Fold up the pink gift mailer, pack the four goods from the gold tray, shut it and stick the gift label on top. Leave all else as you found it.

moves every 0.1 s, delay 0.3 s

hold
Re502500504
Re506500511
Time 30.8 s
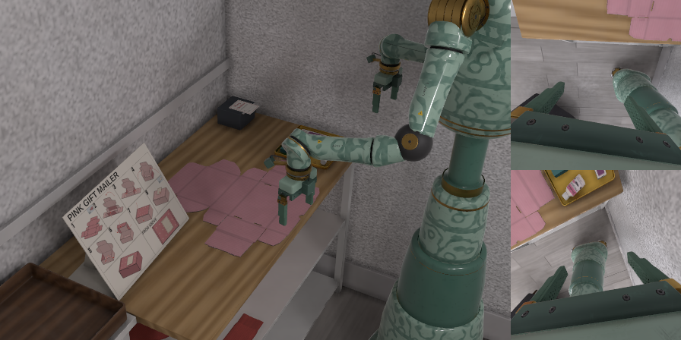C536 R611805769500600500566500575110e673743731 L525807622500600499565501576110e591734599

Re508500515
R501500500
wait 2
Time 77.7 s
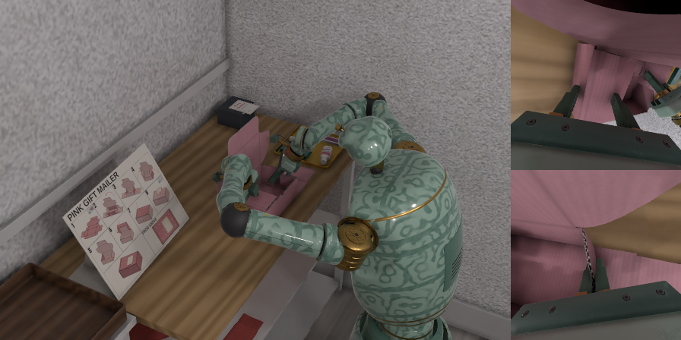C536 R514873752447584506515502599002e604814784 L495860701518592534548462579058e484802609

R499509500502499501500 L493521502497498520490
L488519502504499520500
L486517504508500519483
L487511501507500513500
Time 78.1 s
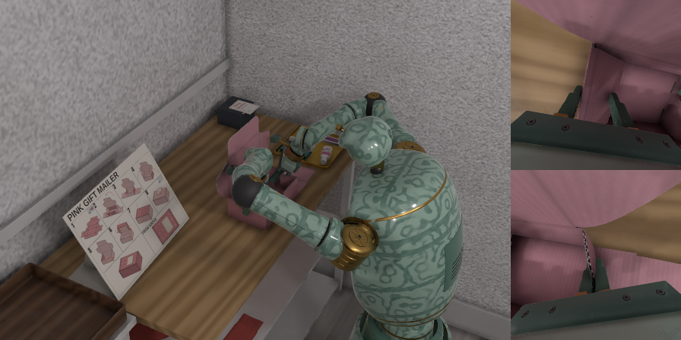C536 R514873752447584506515502599002e604814784 L493866701485598513552496585042e492790625

L492509499504500505490
L491508496501500501490
L490510494499500500490
L491515495498500500490
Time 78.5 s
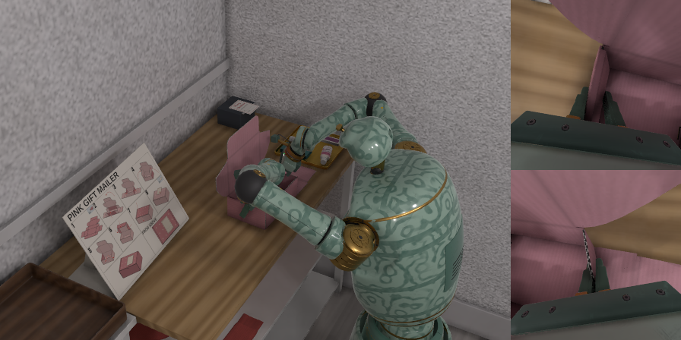C536 R514873753447584507516502599002e605814784 L490870701464591522552500585026e494787627

L493522496497499501490
L493528497
R499509499 L495529498
L496522498498500500494
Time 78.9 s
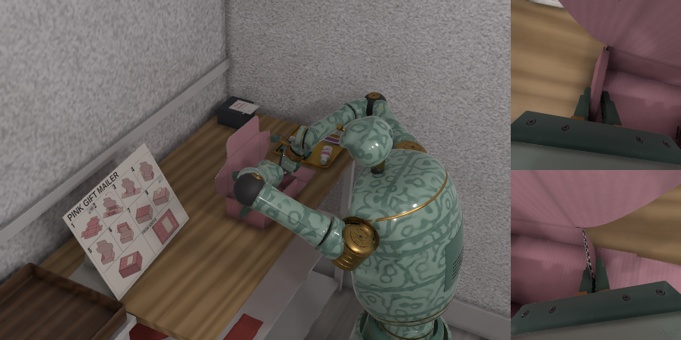C536 R514873753447584507516502599002e604814784 L489870700465590525552497585018e492788624

L496521498
hold
hold
L496514499
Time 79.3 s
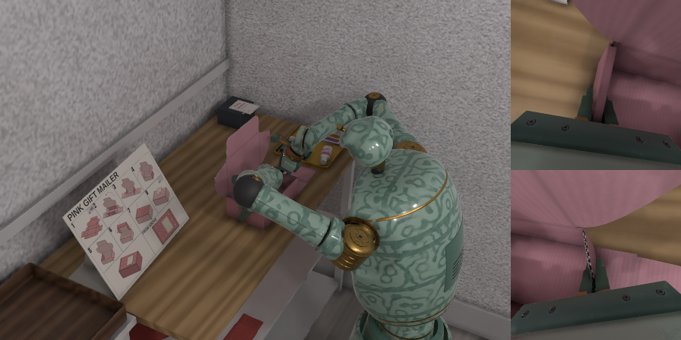C536 R514873753447584507516502599002e604814784 L488873700464590524552498585012e492790625

L495508499498500500500
L495501499498501500500
L495495500
L496494501
L498495502501500500500
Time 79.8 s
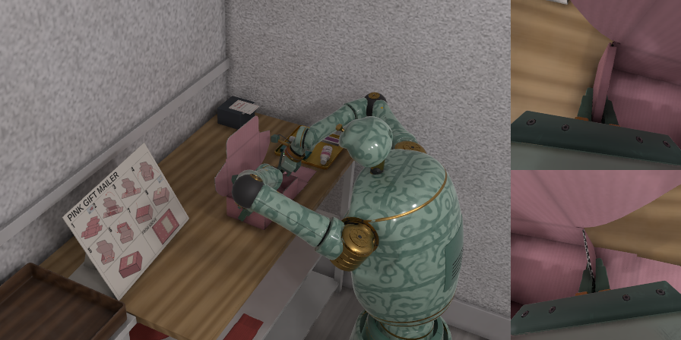C536 R514873753447584506516502599002e604814784 L488873700464590523553499585010e492790625

hold
L499498501502500500496
L499498501502500500508
hold
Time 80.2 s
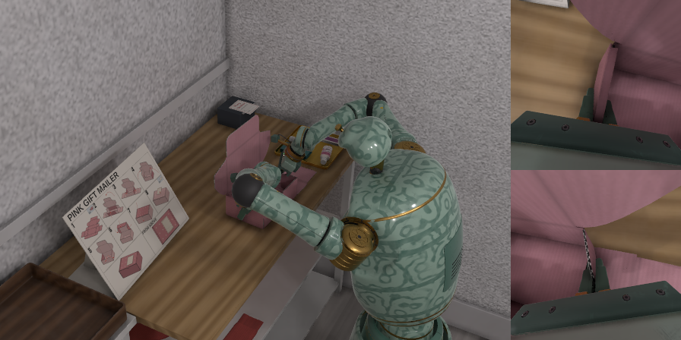C536 R514873752446584506516504599002e605814784 L487872700464591522554501584009e492789625

L499500501
L499505501
L499512501
L499516501
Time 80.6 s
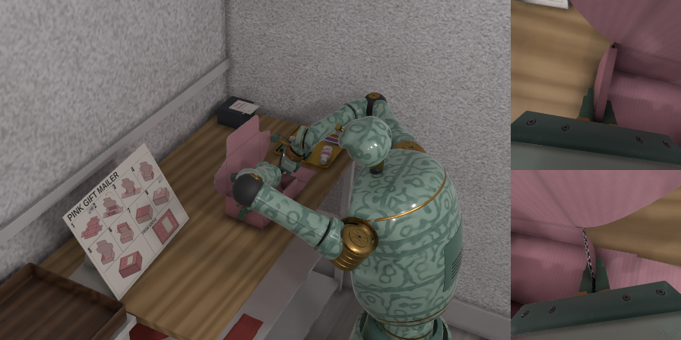C536 R514873752446584506516504599002e605814784 L487872700464591522554501584009e492789625

L499519501
L499519501
hold
L498518501501500501500
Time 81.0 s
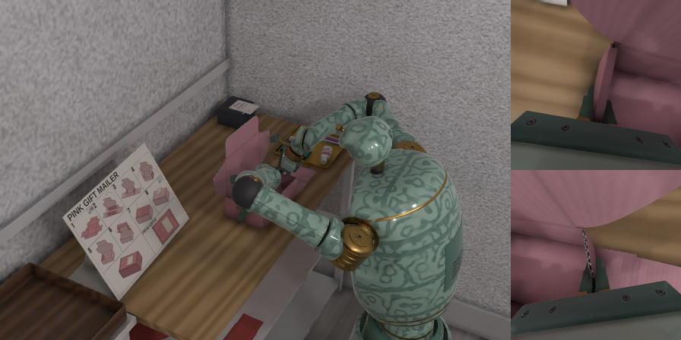C536 R514873752447584506516502599002e604814784 L487874700464591523554500584010e491791625

hold
L498517502
hold
R501507500503499501512 L498515502
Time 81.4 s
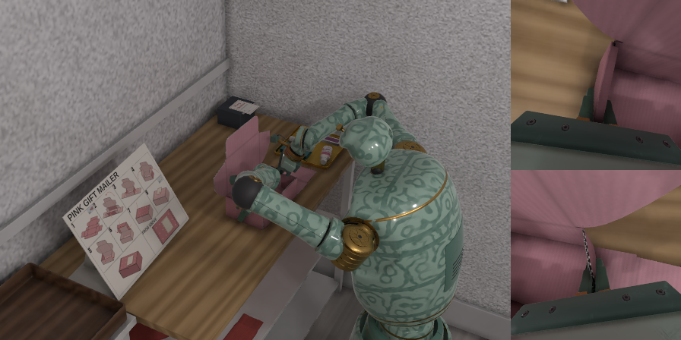C536 R514873752447584507516502599002e604814784 L487874699466591522554500584009e491791625

R504500500503501501500 L498510502
R507493499502506501500 L498505502
R505492494502518502500 L498503501
R501494488502530501500
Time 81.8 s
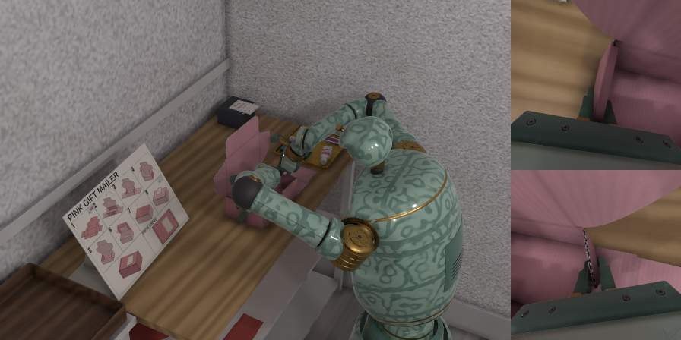C536 R514873752447584507516502599014e604814784 L487874700466592522554500584009e491791625

R499497484502536501500
R499494485500533499500
R500481492494519491500
R500467499488504484500
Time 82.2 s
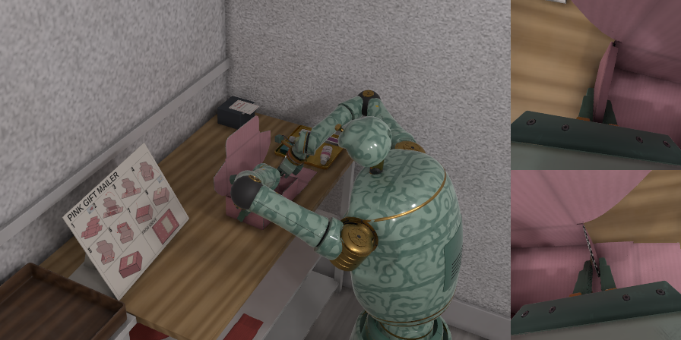C536 R516870749452584524545501589014e599811782 L487874700466591522554500584009e491791625

R500460501484496481500
R500463506484493481494 L495504499
R499479524488489482500 L483504492501498501500
R501496543492487485486 L470504485501497501500
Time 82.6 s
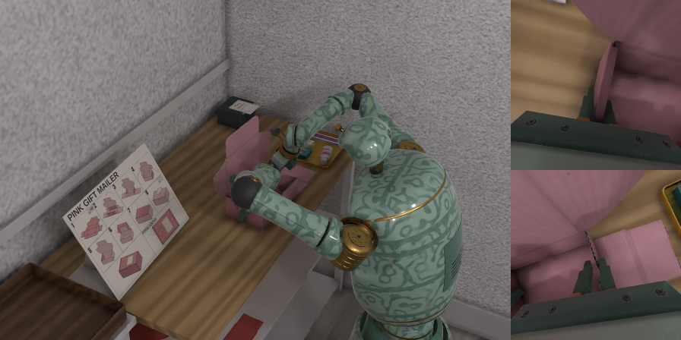C536 R516860746470593524564501577014e589801777 L487874700466591522554500584009e491791625

R509510551495491488500 L464504482501497501500e493505479
R519516550497496491500 L466504482500497502500
R525520548499498493500 L479504488500498502500
R524519543500499494500 L491504494
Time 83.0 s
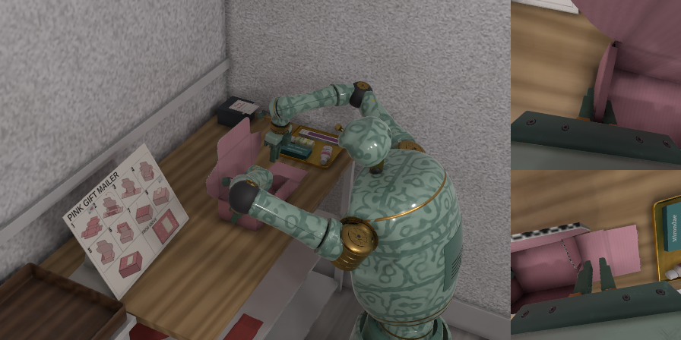C536 R516853759491599505551500586014e590799777 L479874696465591522552499586009e490792621

R515512526500500496500
hold
R500500500
hold
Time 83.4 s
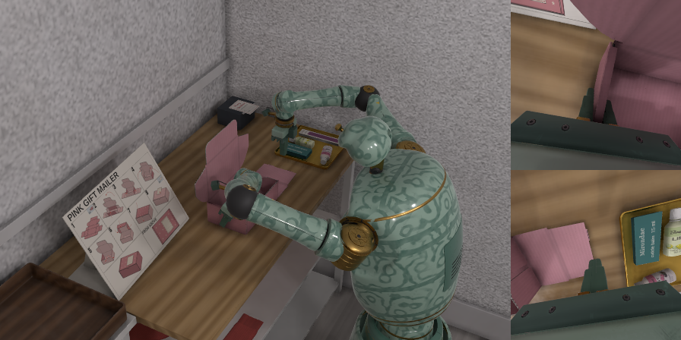C536 R526861777501600502549498587000e597805781 L472874693464591520549500587009e488792616

R500504500
R499522500
R498537500
R498537499500501500500
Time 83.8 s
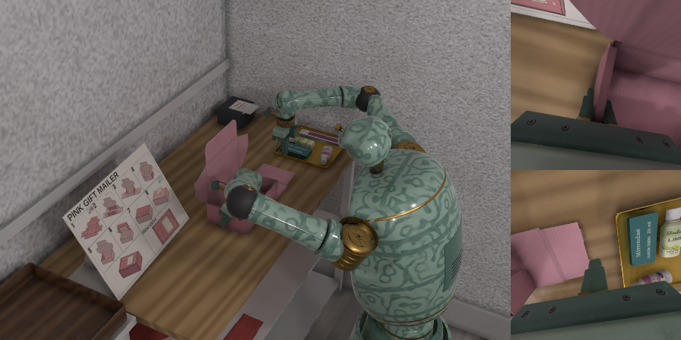C536 R527861778501600503549497587000e598806781 L472874692464591520549500587009e488792616

R498526497
R496513493
R495502490498500501500
R495490491490500506500
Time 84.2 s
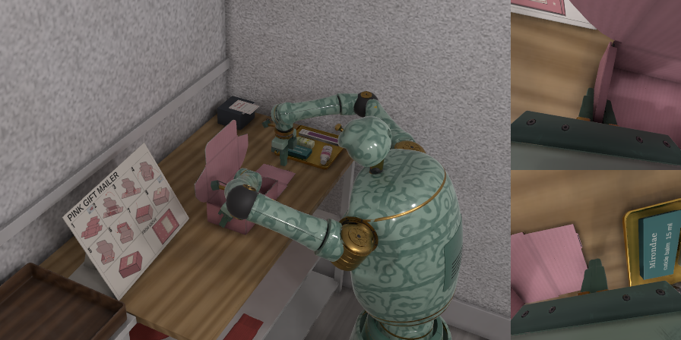C536 R526875778502600503550497587000e597812782 L472874692464591520549500587009e488792616

R497482494483500510500
R496479493479500512500 L500505501
R494479489479500511500
R490480482480500510500
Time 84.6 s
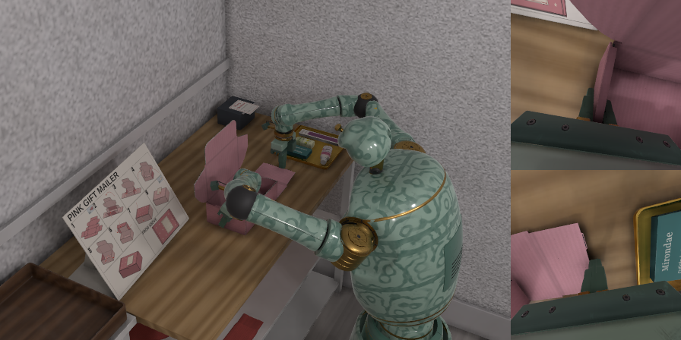C536 R525874775496600494550507586000e597814782 L472874692464591520549500587009e488792616

R487483476482500510510
R485486471485500508507
R484487471488500507529
R484488472488500507500e496502499
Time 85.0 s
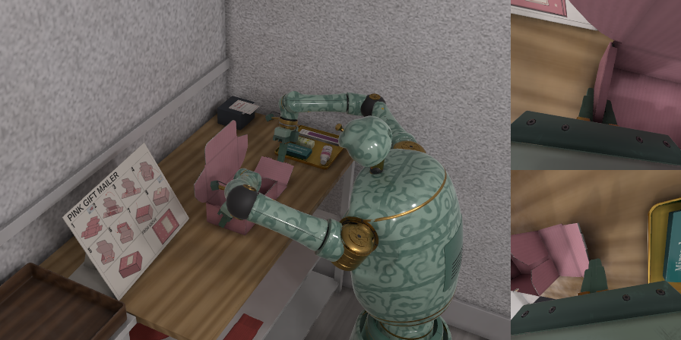C536 R522865771481592467546538580000e604816784 L472874692464591520549500587009e488792616

R485490473487500507540
R486496474487500507531
R487502475488500506514
R487503476491500505500
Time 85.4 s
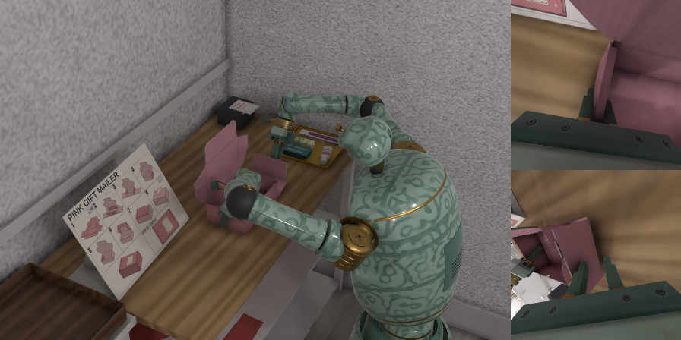C536 R515860759471582451541557571044e603818784 L472874692464591520549500587009e488792616

R487501477495500503496
R488497477
R488494478
R489491480
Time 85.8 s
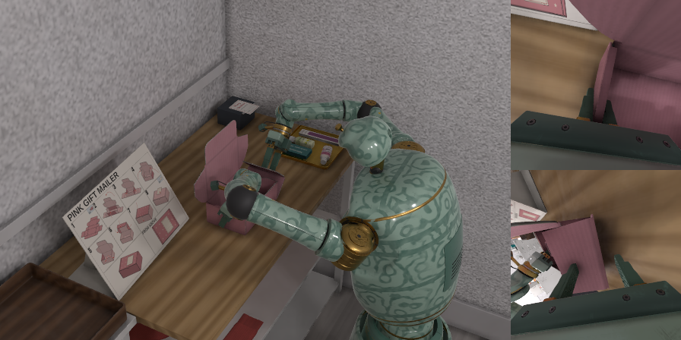C536 R510860749465571439535570562066e601822784 L472874692464591520549500587009e488792616

R490491483
R491493484503500499500
R492498485507500496500e483484493
R494504489516500491500
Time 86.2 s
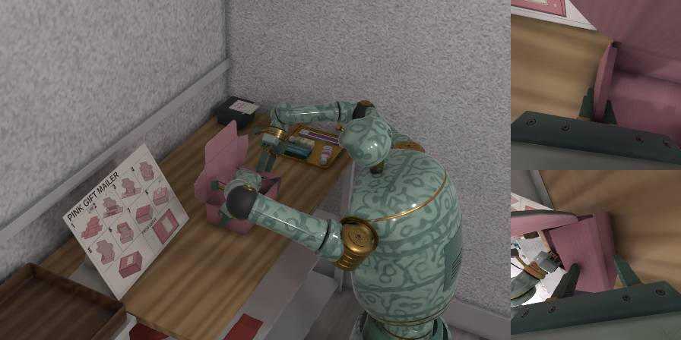C536 R505857740465571439535571561062e596821782 L472874692464591520549500587009e488792616

R496508494524500488496
R498510497529501488500
R499512499530502490500
R499515500530502493500
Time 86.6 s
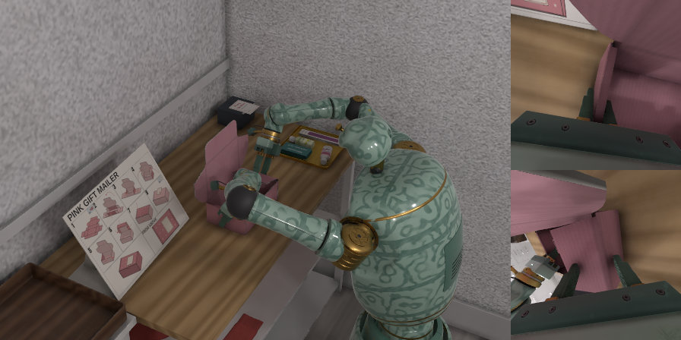C536 R502857734472582451541557572062e589815779 L472874692464591520549500587009e488792616

R499517502529502497491
R497518505524502503500
R495518507518502508490
R492517510515501514500
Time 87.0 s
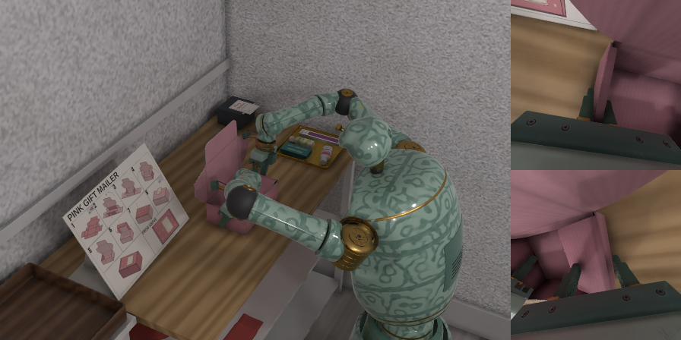C536 R501862734483598491548516586050e577803770 L472874692464591520549500587009e488792616

R491515513512500517490 L500504501501500501519
R496509515507500512469 L499501502
R501504515 L499494502500501500500
R502505511 L501477499497501495500
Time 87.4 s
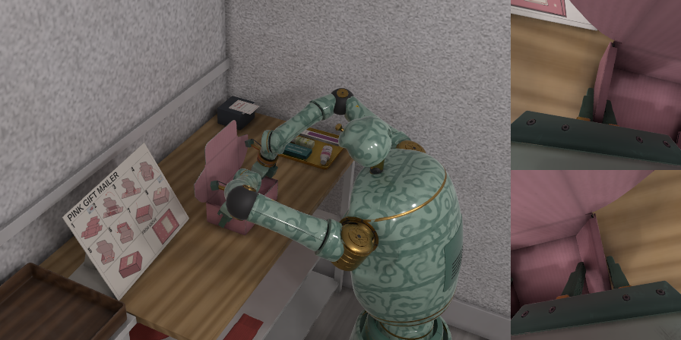C536 R499869737470594518550500587031e573800767 L472874692464591520549500587010e488792616

R501504504 L506459497495500490500
L510449496494500487500
R501504501 L511454496493500487500
R501509501500500500500 L507472497
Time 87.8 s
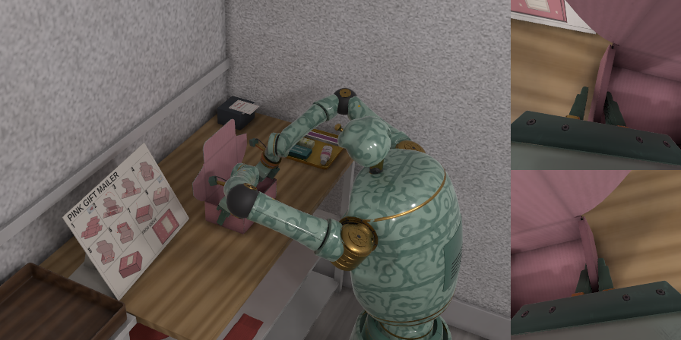C536 R498870741463591521550500587010e576802770 L472867692469593518550500587028e489791616

R501516501 L503490499498501497500
R501520501
R501519501 L500501501500500499500
R501518501
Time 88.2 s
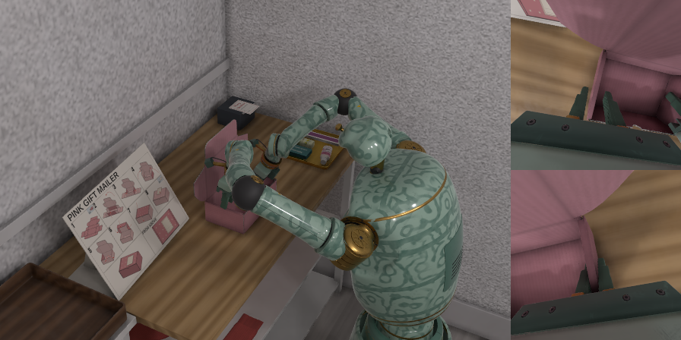C536 R498872742462590521550501587009e576802770 L475852690481598511550500587028e492783614

L499501501
hold
hold
hold
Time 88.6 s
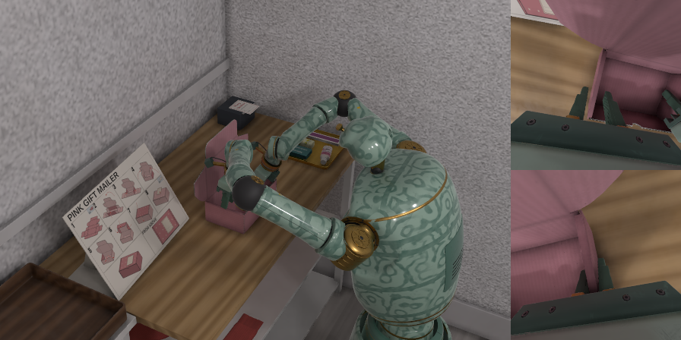C536 R499874741464591520550501587010e576804770 L475852690482598511550499587028e492784615

hold
L498500501
L497500501
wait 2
R500513502501500501519 L499500500500501500500
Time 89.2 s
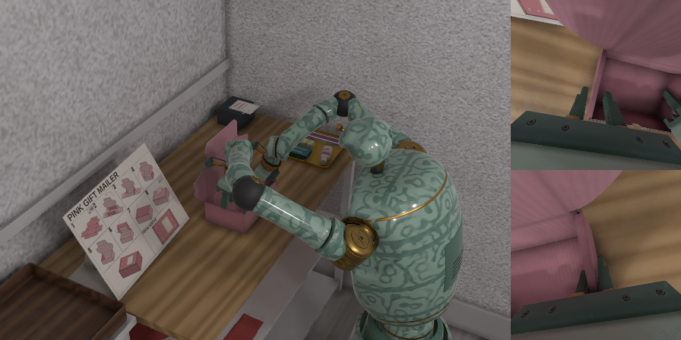C536 R499874741464591520550500587009e575804770 L475852690482598511550499587028e492784615

R500505502 L497496496498510500500
R500493501 L495492492497521499504
R503474499498500497500 L494491489496527499500
R507456496495500491500 L495492487496529499500
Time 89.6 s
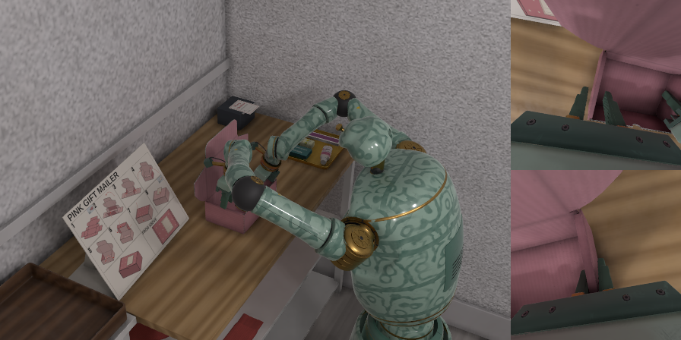C536 R499874741465591520550500587010e575804770 L475852690482598511550499586028e492784614

R510449494493500488500 L495493487496529499500
R511452498493500488506 L494495487495529499505
R516468518495499492500 L493495487495530499500
R524485540498499497506 L494495488496530499500
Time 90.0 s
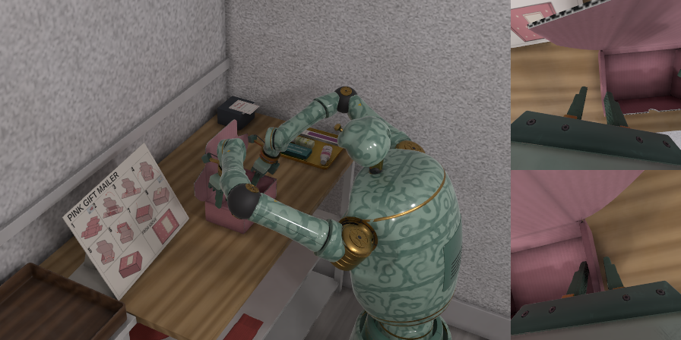C536 R500864741471594517550500587028e577798769 L472849686487599511578503563032e490787609

R530496554499500500500e541506526 L495495488496530499500
R531499558500500501507e545509525 L495495488495530499508
R531500559 L494494487495529499500
R531501560501500501507 L494495487496529499500
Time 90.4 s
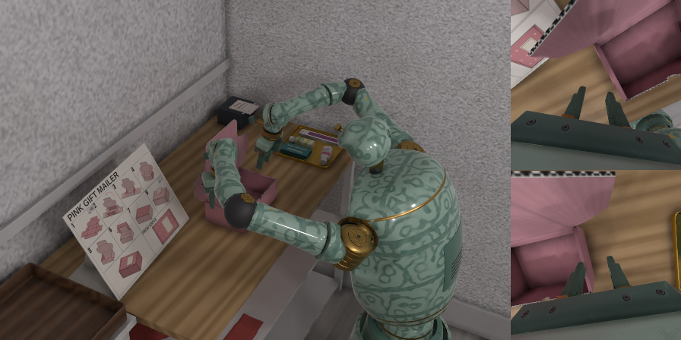C536 R507851748481598511549500587040e584793771 L469846681494599510597504524037e487792605

R532501559 L493494488496528499500
R532501559501501501508 L491493490497527499500
R531502559 L482490497499520499500
R528506555 L472487505502512498500
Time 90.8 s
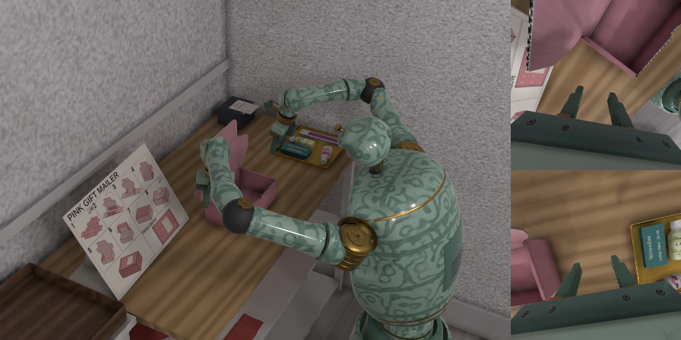C536 R520851773479597511549501587054e603798781 L467844676498600505598502480045e486795603

R517518541501500500500 L463483512505506497500
R505529526 L461483515506502497500
R499523512 L474489511
L490496504
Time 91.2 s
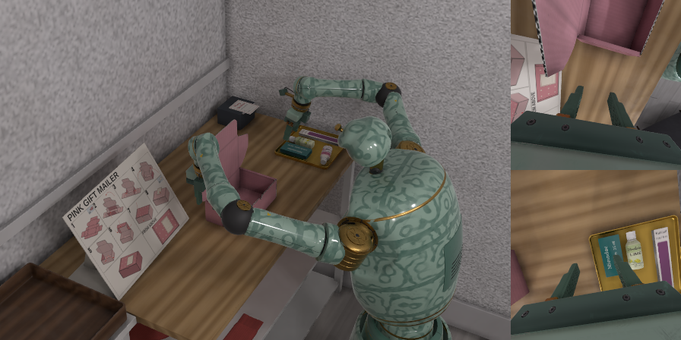C536 R534852798478597512550501587062e618805784 L459840674502600504588500452045e486797607

R500499499500500501500 L499498500501499501500
hold
hold
hold
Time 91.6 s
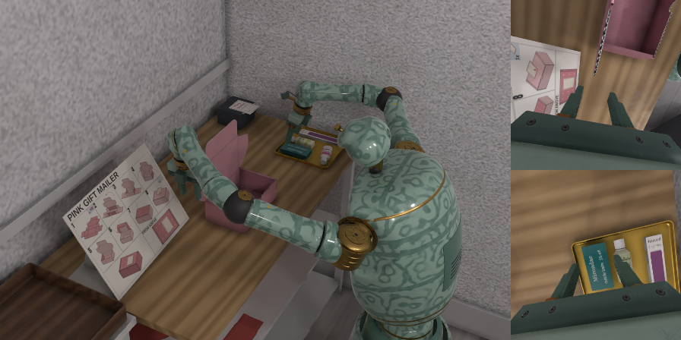C536 R535861805478597513550500587062e618809785 L448835679506599509586499450045e487797618

hold
R501499499 L502498499
R501499499 L503498498
hold
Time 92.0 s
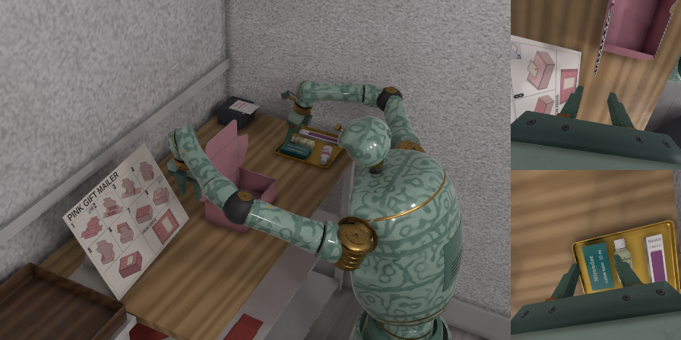C536 R535861805477597512550501587062e619809785 L448835679506599509587500450045e487798617

hold
hold
R494516503e493502500
R489531506e487506500
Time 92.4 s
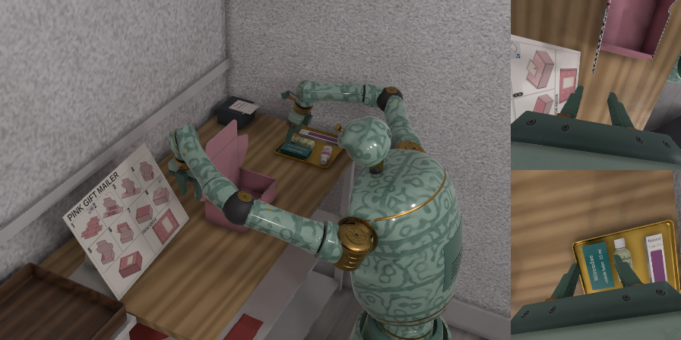C536 R535860805477597513550501587062e619809785 L449835678505599510587500450045e487797616

R489534506
R493527504501501500496
R497515501
R499504500
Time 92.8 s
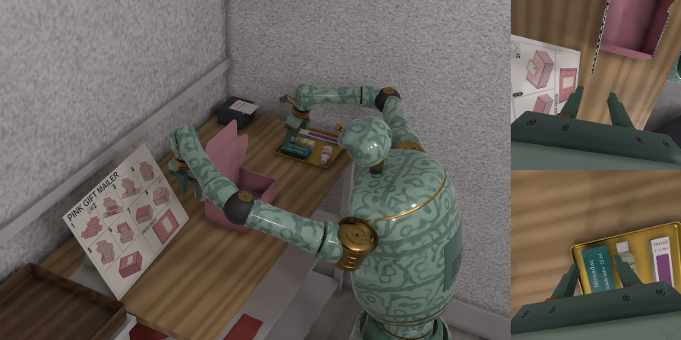C536 R533867806477597512550501587062e616810785 L449835678505599509587500450045e487797616

hold
hold
hold
R501499500500500500494
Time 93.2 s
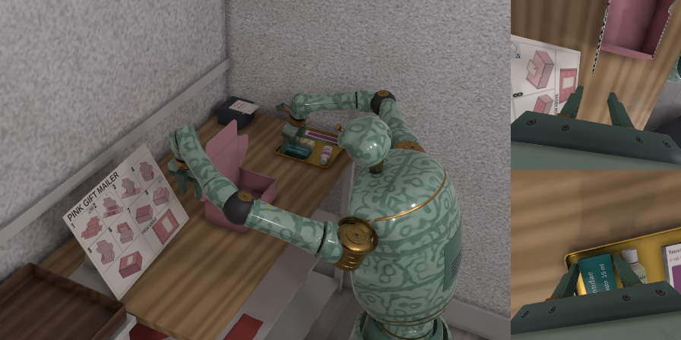C536 R531874807478597513551500586062e613813785 L449835678505599509587500450045e487797616

hold
R501496500
R500476500
R500455499
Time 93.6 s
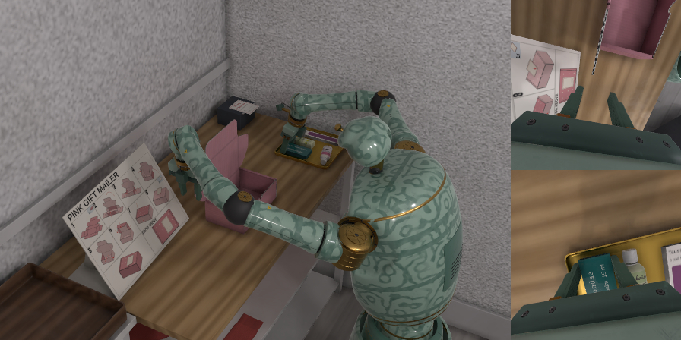C536 R531874807478597513551500586054e613813785 L448835678505599509587500450045e487797616

R499446496
R497450491
R490462479
R483475464e486481494
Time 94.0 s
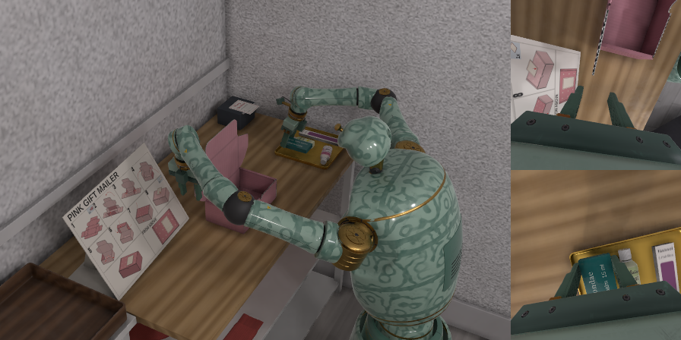C536 R531865807477596513551500586054e614810785 L448835679505599509587500450045e487797616

R477487450e480482493
R473494441e474485491
R471499437e469487488
R470500436e464487485
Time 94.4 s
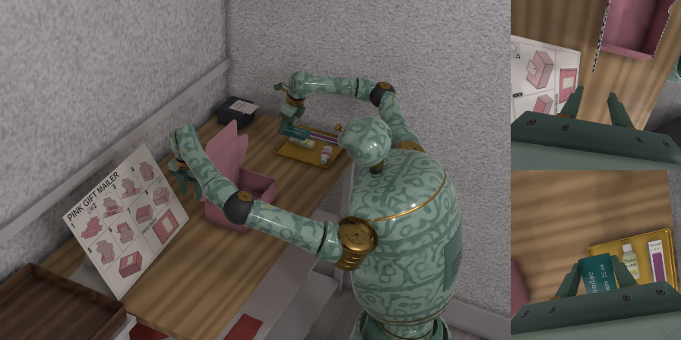C536 R526849799477597513551500586054e610802783 L449835679505599509587500450045e487797616

R470499437e462486481
R469498437499499501500e461485477
R468499438e458488473
R467499439
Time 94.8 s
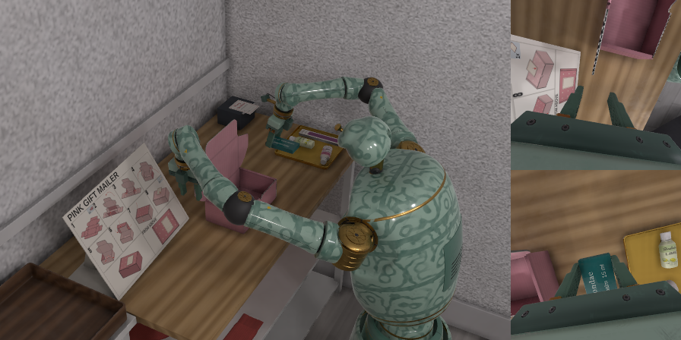C536 R514848773478597514551500586054e597796778 L448835678505599509587500450045e487797616

R465499439
R463499440
R461501442
R462503447500499501500
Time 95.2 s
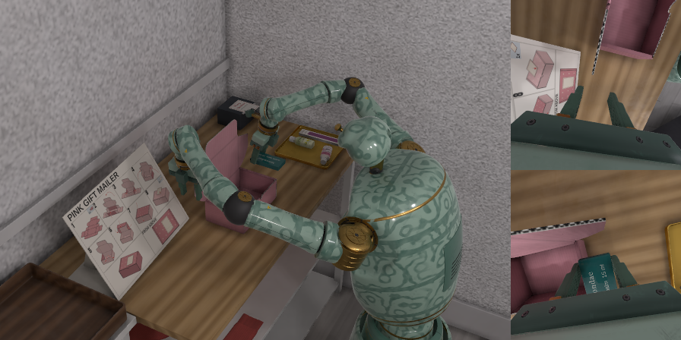C536 R499848747478597513550500586054e579790767 L449835678505599509587500450045e487797616

R476502467
R492500488
hold
hold
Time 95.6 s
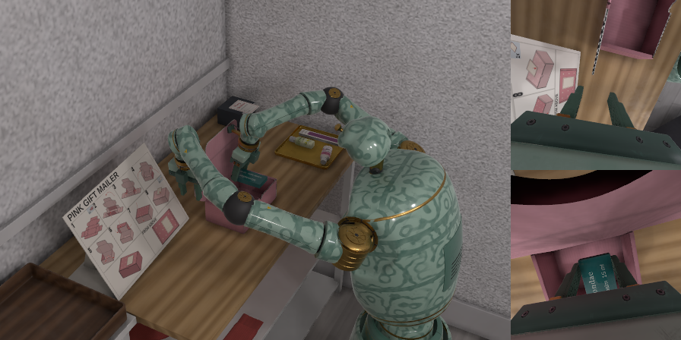C536 R483848723478597513550500587054e560791748 L448835678505599509587500450045e487797616

hold
R500500500
R500500501
R499500501
